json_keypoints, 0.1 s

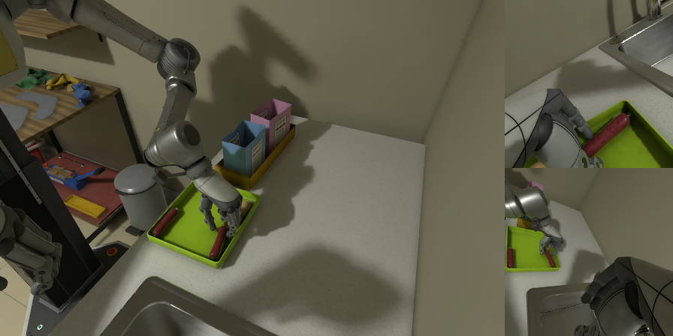R 579 -240 271, 0 0 -100, 70 71 0, 31, tips 15 27 134, 25 74 136, 6 74 135, -11 75 132. L 657 87 26, 0 -13 -99, -100 -1 0, 17, tips 15 -27 134, 17 -74 136, 7 -48 80, -11 -44 71. Base. Camera 929 -298 607, -33 69 -64, 91 42 -1
{"right": {"points": [579.0, -239.4, 391.1, 561.4, -257.8, 271.1, 597.1, -221.7, 271.0], "thumb": [14.7, 27.2, 134.1], "index": [24.6, 74.4, 135.7], "middle": [6.4, 74.1, 135.0], "ring": [-11.4, 74.8, 131.5]}, "left": {"points": [656.3, 103.5, 145.3, 638.1, 87.3, 26.3, 675.5, 87.6, 26.4], "thumb": [14.7, -27.1, 134.3], "index": [16.7, -73.8, 135.7], "middle": [7.2, -47.6, 79.7], "ring": [-11.1, -43.8, 71.0]}, "base": [0.0, 0.0, 0.000]}

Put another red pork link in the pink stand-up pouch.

{"right": {"points": [578.9, -239.1, 391.2, 561.3, -257.8, 271.2, 597.0, -221.6, 271.1], "thumb": [14.5, 27.6, 134.1], "index": [24.6, 74.4, 135.6], "middle": [6.4, 73.7, 135.0], "ring": [-11.4, 74.3, 131.5]}, "left": {"points": [654.8, 103.9, 139.3, 636.6, 87.5, 20.3, 674.0, 87.8, 20.4], "thumb": [15.0, -27.5, 134.3], "index": [16.6, -73.9, 135.7], "middle": [7.2, -47.6, 79.3], "ring": [-11.1, -43.8, 70.5]}, "base": [0.0, 0.1, 0.000]}
